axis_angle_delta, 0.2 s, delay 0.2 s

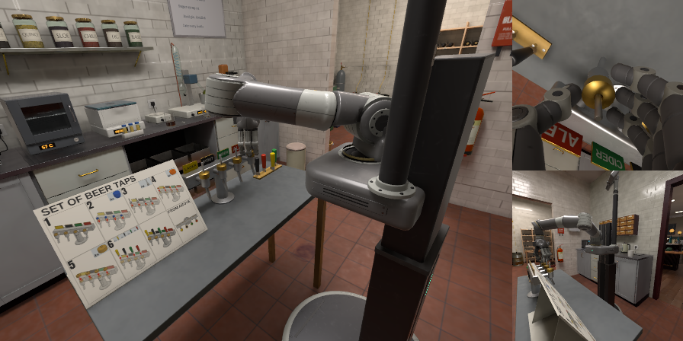R 589 -40 1018, 0 0 -100, -64 77 0, 40, tips 0 -32 176, 30 23 176, 0 32 179, -30 23 176. Base. Camera -190 668 1392, 66 -62 -42, -70 -71 -6

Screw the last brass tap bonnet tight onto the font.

position: 0.1 0.2 0.0; rotation: -0.01 0.00 1.00 50.5; gripper: 4.9; thumb: 0.0 -0.5 0.0; index: 0.0 1.0 0.1; middle: 0.0 0.2 0.0; ring: 0.0 1.0 0.1
base: 0.0 0.0 0.0
